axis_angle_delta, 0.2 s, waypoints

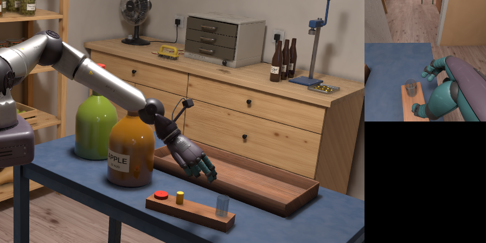R 648 -112 961, 55 -5 -84, -8 -100 0, 55, tips 15 12 125, 24 81 125, 6 82 125, -10 40 66, -22 39 60. Camera -356 -1264 1589, 59 75 -30, 80 -60 8

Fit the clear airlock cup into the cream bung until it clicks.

position: -0.2 -2.8 -2.1; rotation: -0.08 -0.36 -0.93 5.4; gripper: 5.5; thumb: 0.0 0.0 0.0; index: 0.0 0.0 0.0; middle: 0.0 0.0 0.0; ring: 0.0 0.0 -0.1; little: 0.0 0.0 -0.1
